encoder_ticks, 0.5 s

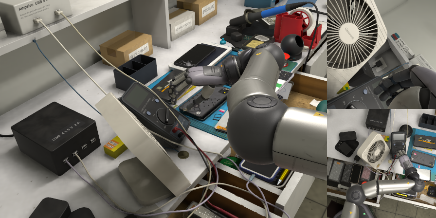R joints 82 37 -78 81 -17 104 68, 336 -643 114, 52 -19 -83, 84 -5 54, 27, tips 12 20 104, 18 59 106, 3 60 105, -10 60 102. Torso joints 676. Camera 429 -8 547, -6 -82 -57, -99 13 -7
2982,2465,1161,2971,1850,3227,2820,27,12,20,104,18,59,106,3,60,105,-10,60,102,676

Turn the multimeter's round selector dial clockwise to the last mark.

2954,2476,1204,2894,1860,3152,2807,19,13,27,103,18,55,105,3,57,105,-10,57,102,676
